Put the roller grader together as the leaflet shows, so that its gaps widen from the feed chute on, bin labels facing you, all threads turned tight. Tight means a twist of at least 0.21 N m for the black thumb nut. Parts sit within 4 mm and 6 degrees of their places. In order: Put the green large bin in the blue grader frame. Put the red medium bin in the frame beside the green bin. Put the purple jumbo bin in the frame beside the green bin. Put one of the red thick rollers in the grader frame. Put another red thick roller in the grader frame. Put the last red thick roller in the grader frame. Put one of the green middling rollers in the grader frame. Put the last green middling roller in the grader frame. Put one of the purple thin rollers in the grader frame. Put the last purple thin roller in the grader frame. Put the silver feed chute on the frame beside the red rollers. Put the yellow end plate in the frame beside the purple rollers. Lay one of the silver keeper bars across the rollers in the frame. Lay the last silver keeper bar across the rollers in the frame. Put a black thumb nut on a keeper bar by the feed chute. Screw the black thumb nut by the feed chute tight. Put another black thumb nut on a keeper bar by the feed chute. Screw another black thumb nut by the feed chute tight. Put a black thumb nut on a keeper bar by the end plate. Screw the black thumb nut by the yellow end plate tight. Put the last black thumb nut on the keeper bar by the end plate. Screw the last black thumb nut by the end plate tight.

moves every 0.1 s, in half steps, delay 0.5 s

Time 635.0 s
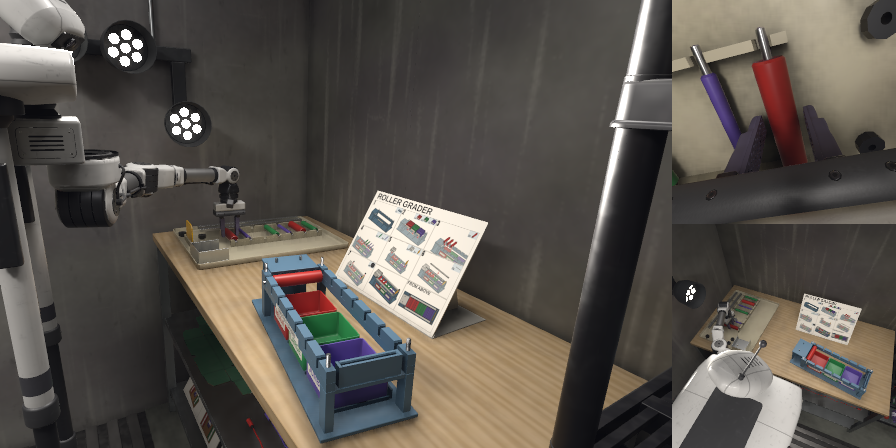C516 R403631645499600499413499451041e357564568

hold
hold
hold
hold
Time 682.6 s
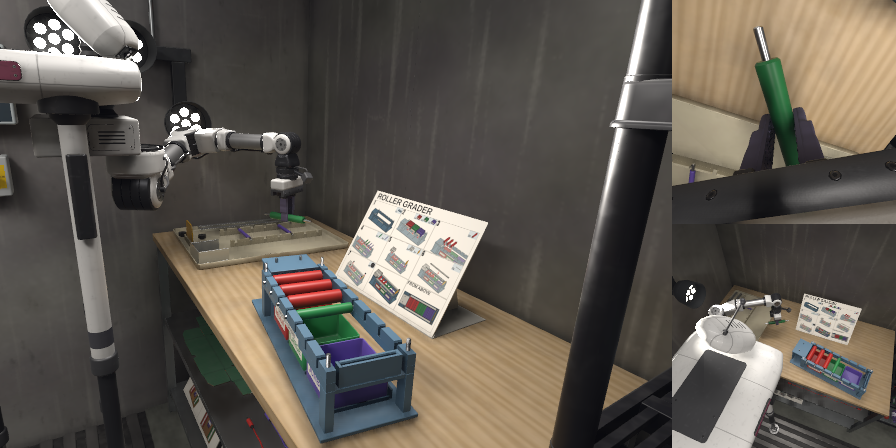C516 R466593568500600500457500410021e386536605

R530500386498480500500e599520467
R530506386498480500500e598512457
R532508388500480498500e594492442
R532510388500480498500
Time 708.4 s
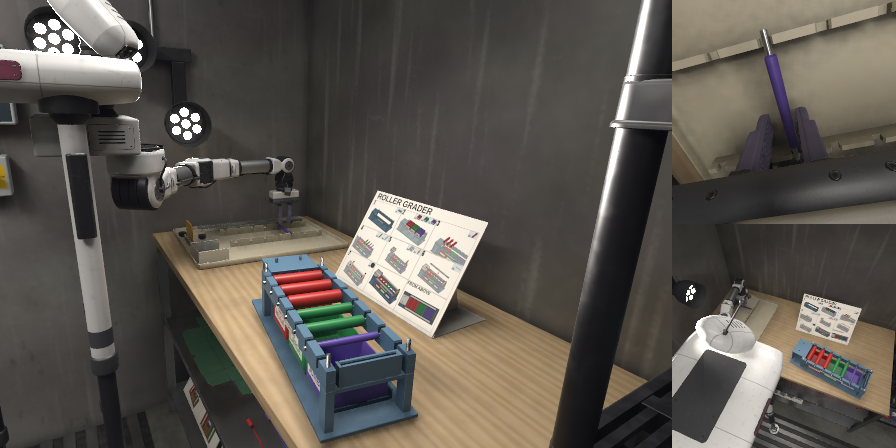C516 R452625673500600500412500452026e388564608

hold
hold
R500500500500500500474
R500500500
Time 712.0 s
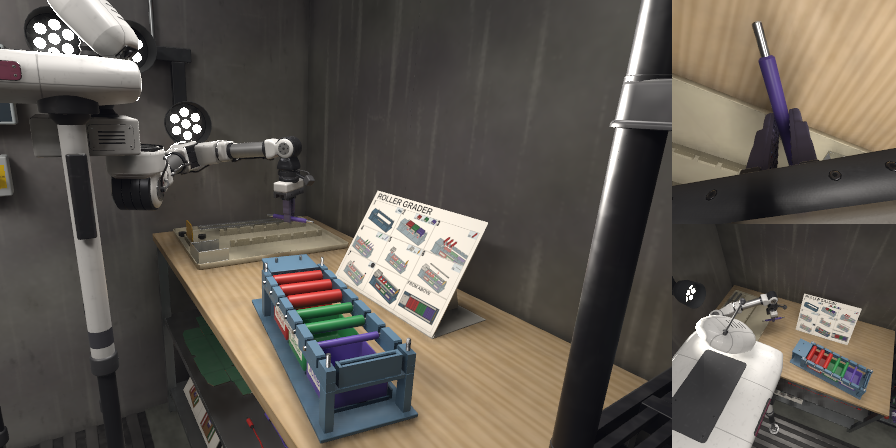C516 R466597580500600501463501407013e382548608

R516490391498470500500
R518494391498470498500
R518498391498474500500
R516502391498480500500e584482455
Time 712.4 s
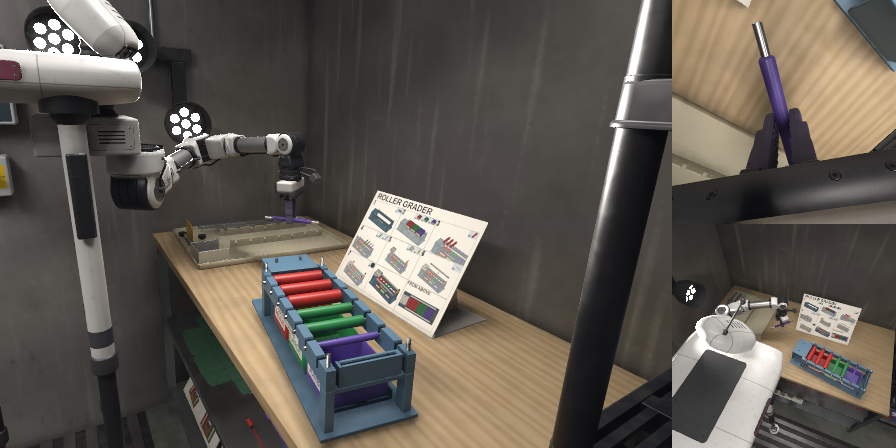C516 R469592558500600501480501402013e395541605

R516506391498482500500e585486450
R516512389500482498500e585486444
R518516391500482500500
R518520391498482500500
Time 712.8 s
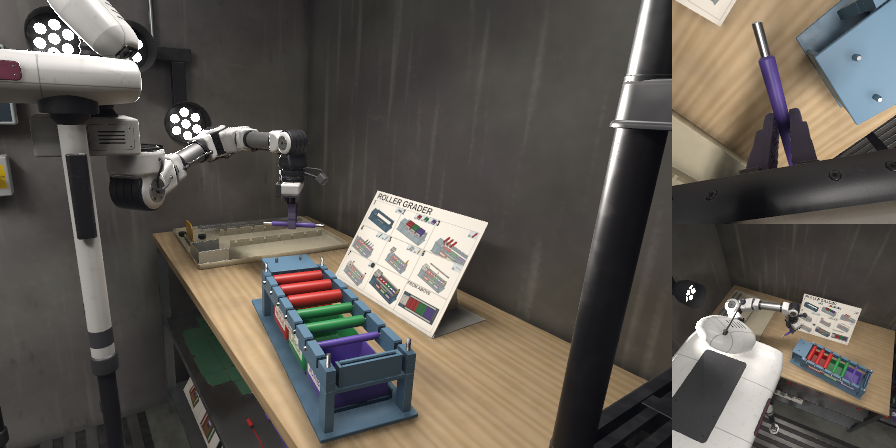C516 R473590535500600501501501400013e412534598

R516526393498480500500
R516530395500478498500
R516532395500478498500
R515530403498478500500
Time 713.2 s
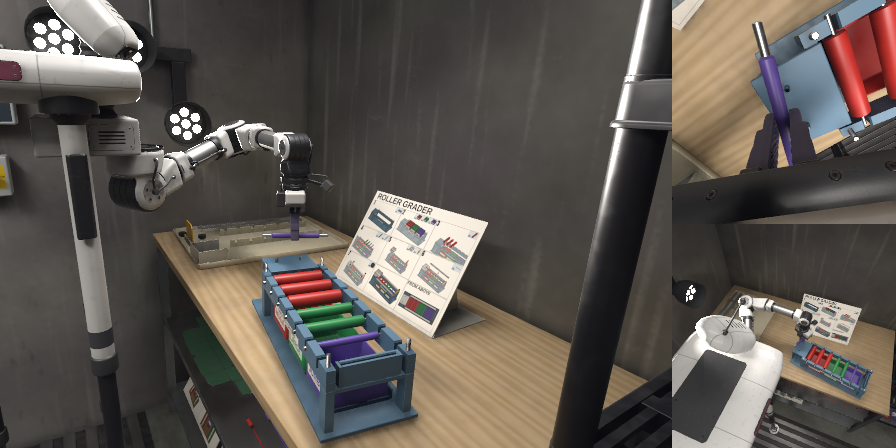C516 R476592512500600502515501401013e430531586

R510520439498486500500
R504506478
hold
hold
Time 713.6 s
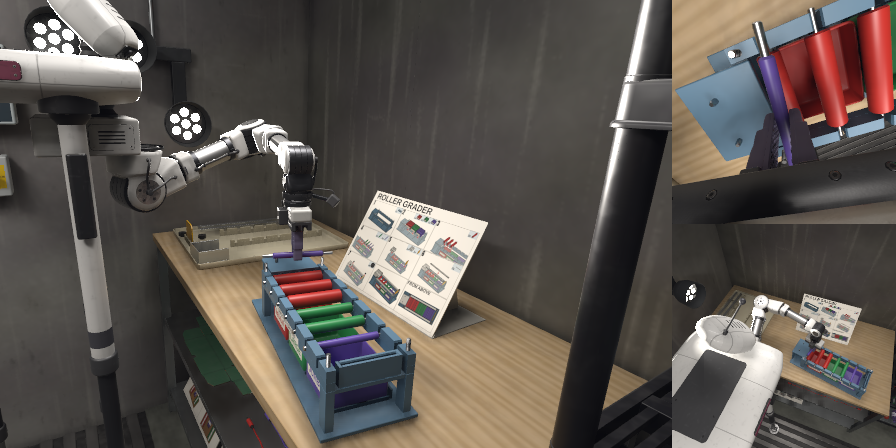C516 R479598490500600502530502405013e445530569

R500500500
B500498500
B499493500
B499487500
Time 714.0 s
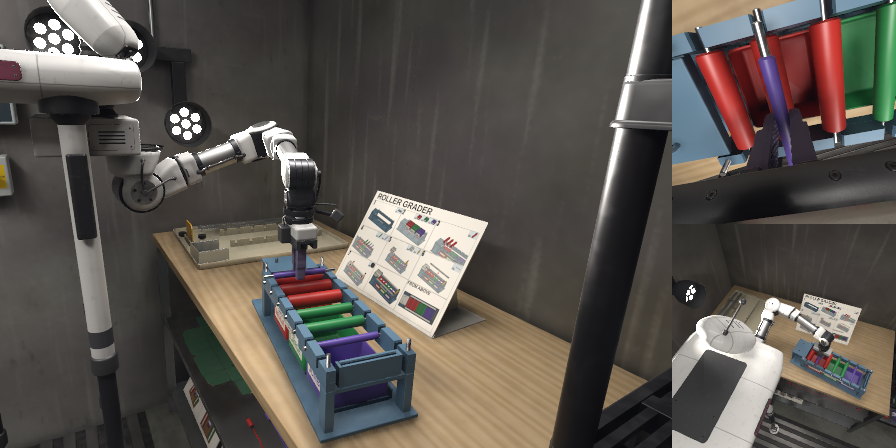C516 R481601479500600501538501407013e450531562

B498481500
B498476500
B497472500
B497468500
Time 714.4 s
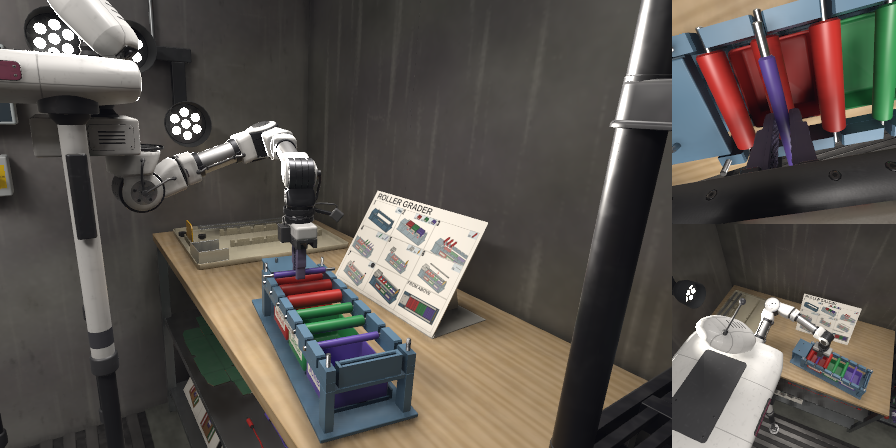C516 R481601479500600501537501407013e450531562

B497464499
B497461499
B496459500
B496457500
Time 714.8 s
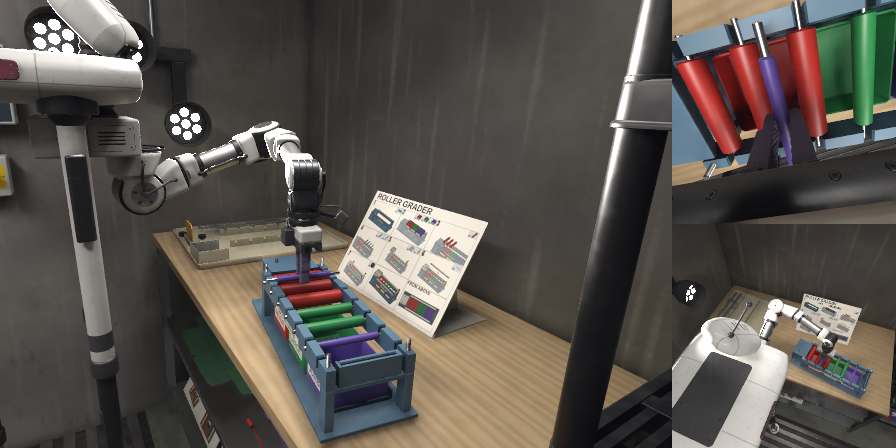C516 R485601471500600501537501407013e455531553

B496456500
B496456500
B496456500
B496457499
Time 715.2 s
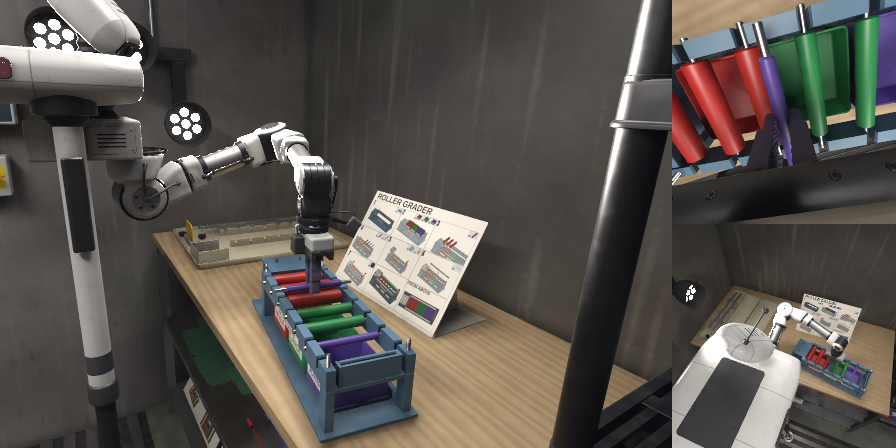C516 R492601457500600501537501407013e462531539

B496459499
B496461500
B496464500
B497468500
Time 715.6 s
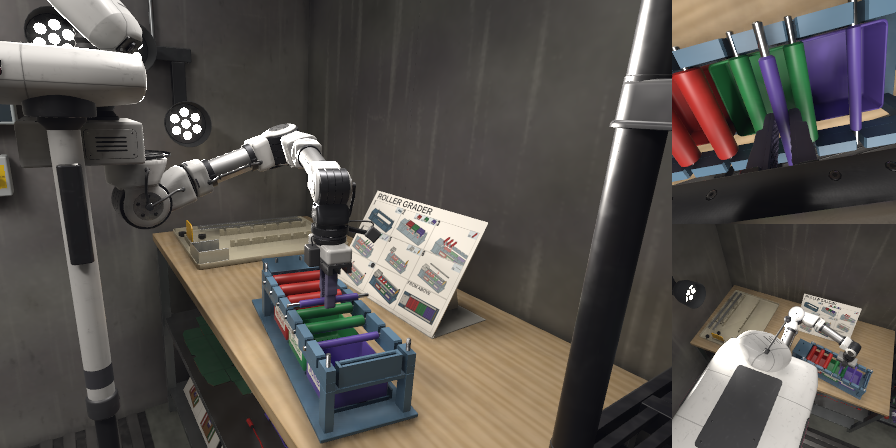C516 R500601440500600501537501407013e470531522

B498472500
B498476500
B498481500
B498487500
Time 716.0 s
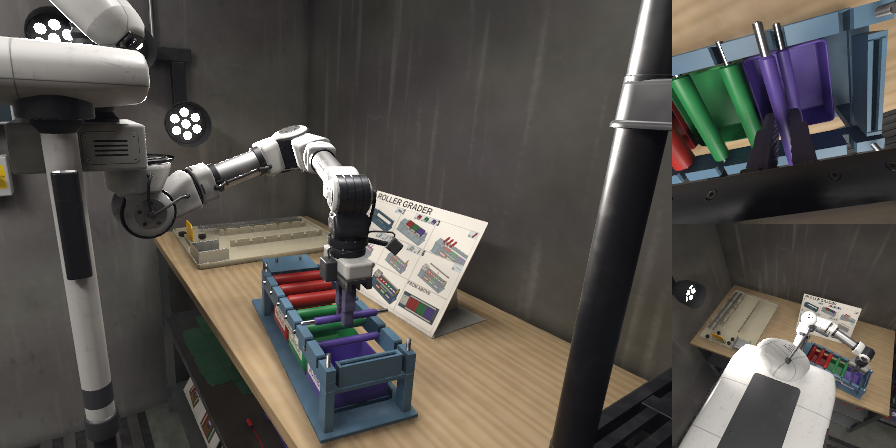C516 R507601425500600501537501407013e477531507

B499492500
hold
hold
hold
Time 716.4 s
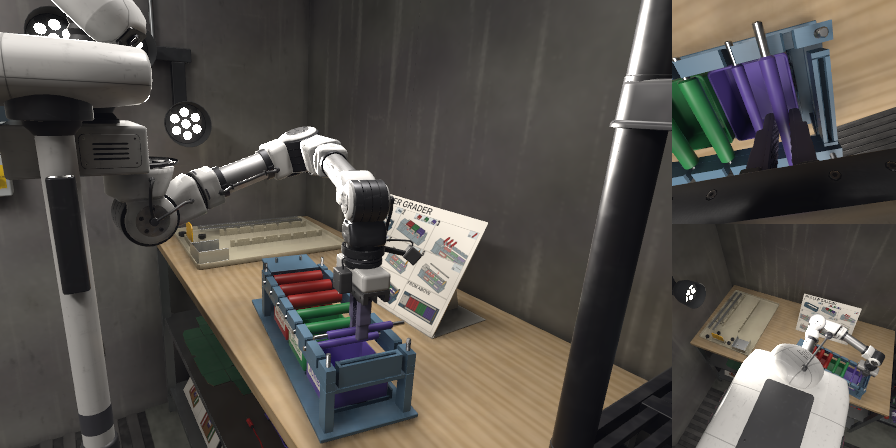C516 R512601414500600501537501407013e482531497

hold
hold
R494508497
R490514497500498500500
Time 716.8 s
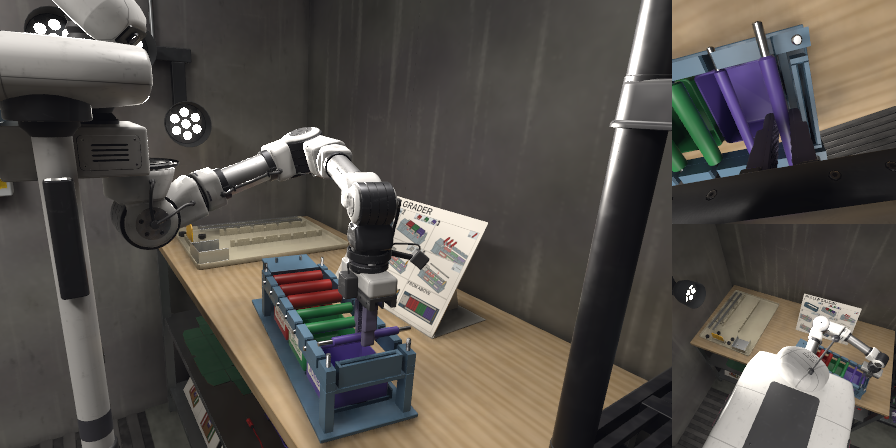C516 R513601412500600501537501407013e483531495

R492520497
R498522498
R500522498
R502522498
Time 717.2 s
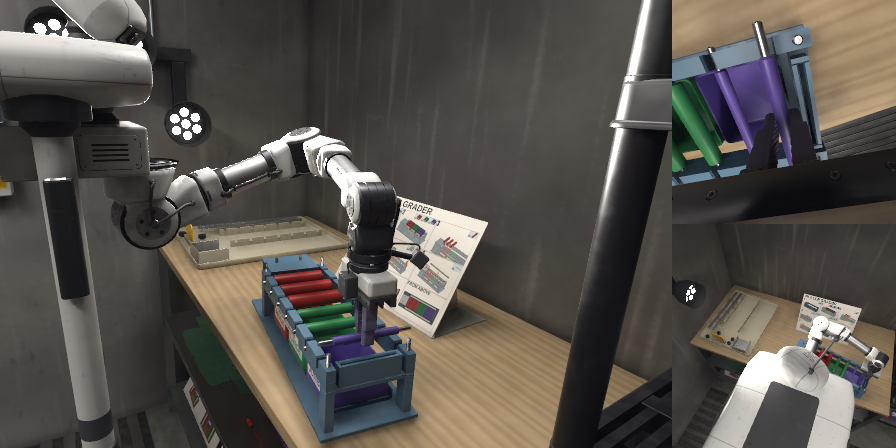C516 R513602412500600501537501407013e483531496

R500520498
R500516498
R500516500
R500514500
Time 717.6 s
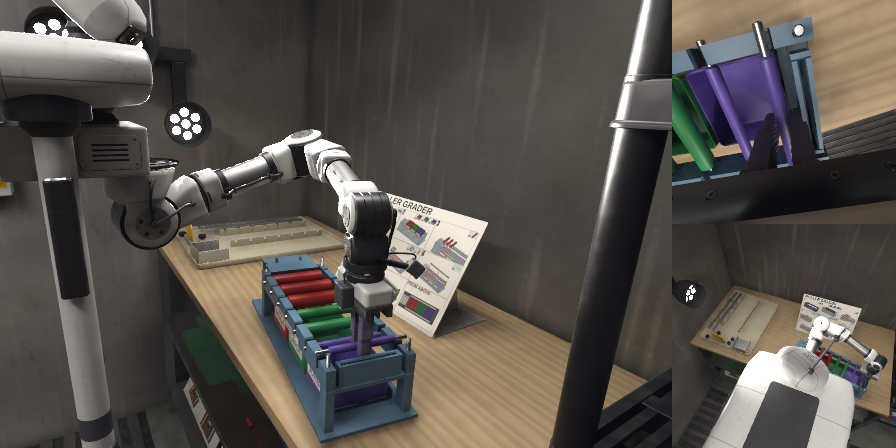C516 R512606411500600501538501407013e484533495

R500508500
R500502498
hold
hold
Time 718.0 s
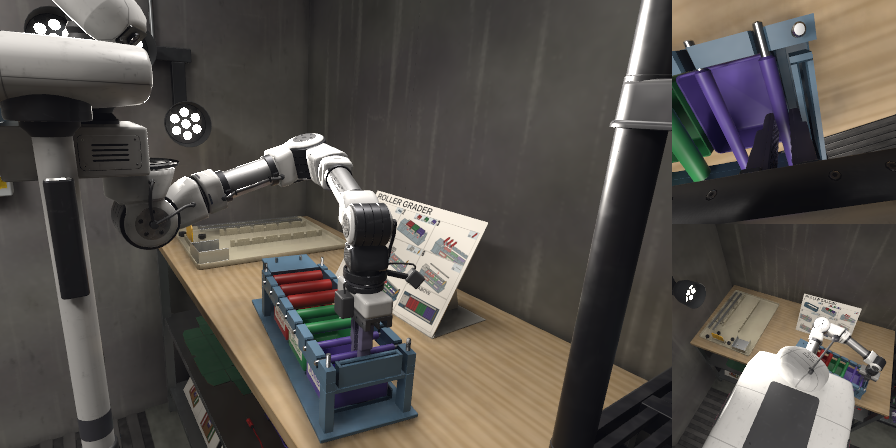C516 R512610411500600501538501407013e484534495

R500500500498500500510
R500500500498500500503
R500480500
R500442500
R495416506500500498492e483476514
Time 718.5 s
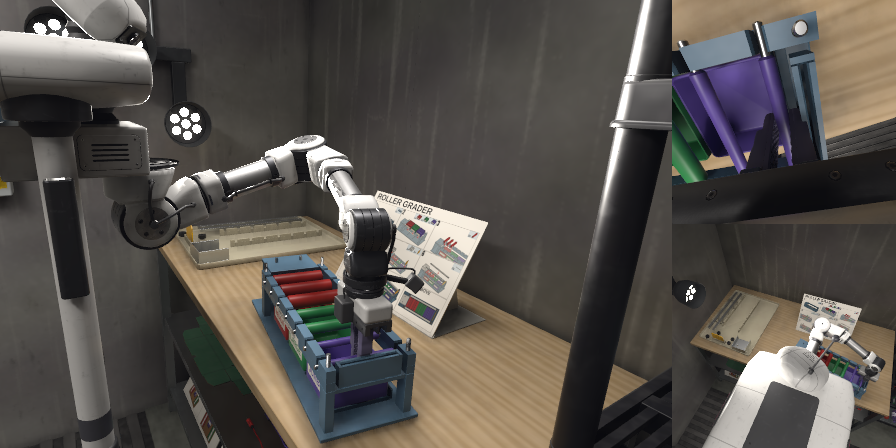C516 R512611411500600501538501407013e485535495

R479424532500498500500e474498538
R464448561e458504562
R450470584500498500500e439500579
R441486593502498500500
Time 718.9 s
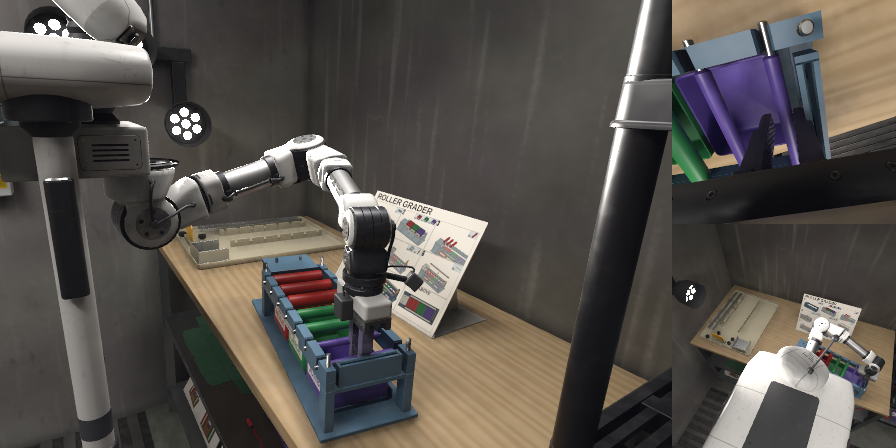C516 R512607411500600500537500407016e483533495

R437490597502496500500
R439490599
R439490599
R437490597500498502500
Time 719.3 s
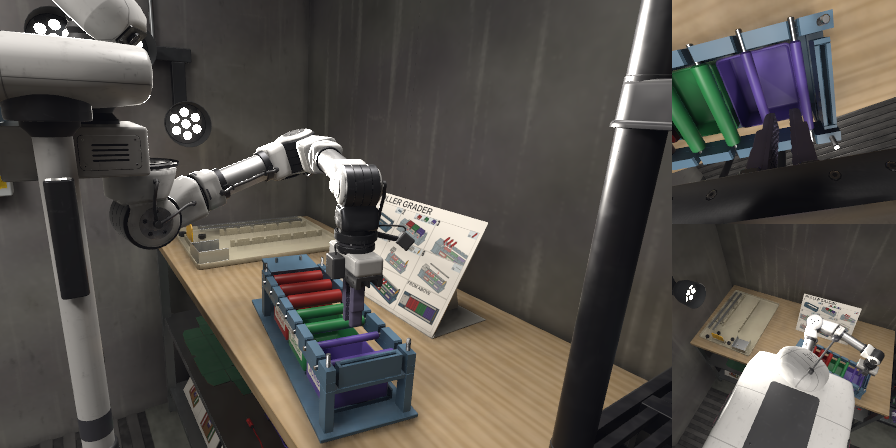C516 R505595422501600500538500408014e475532507

R437490597500496502500
R439490599
R437492599502498500500e361516546
R437490599502498500500e359518531
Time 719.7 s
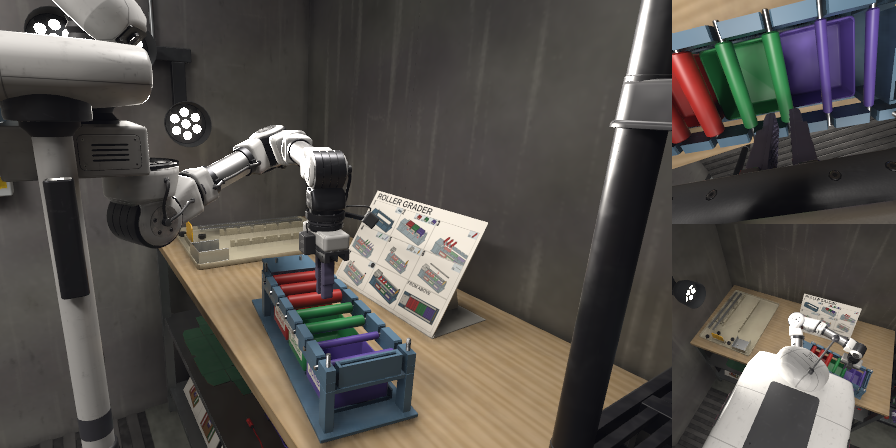C516 R493592442501600501540500408014e455532524

R437490597e357530523
R437490599502496502500e360540513
R437492599e359538499
R437494597e357522483
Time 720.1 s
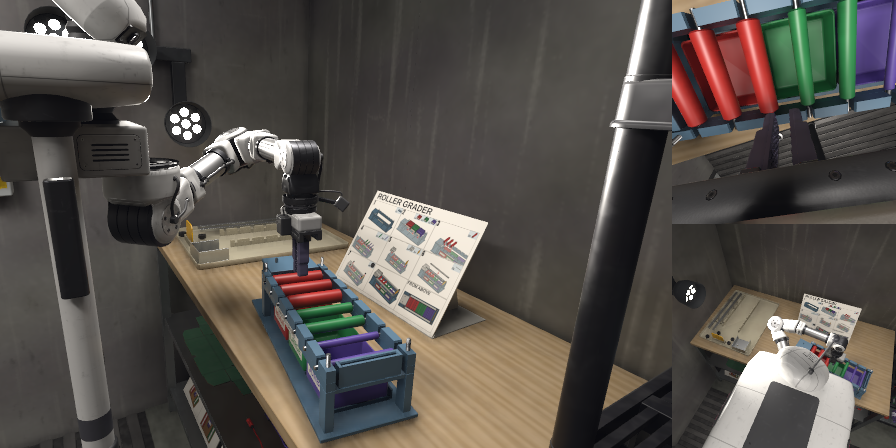C516 R480590462501600500542500409014e428536536

R437496597500498502500e353500464
R437500597e364498453
R437502597502496502500e372494446
R437506597e392506446
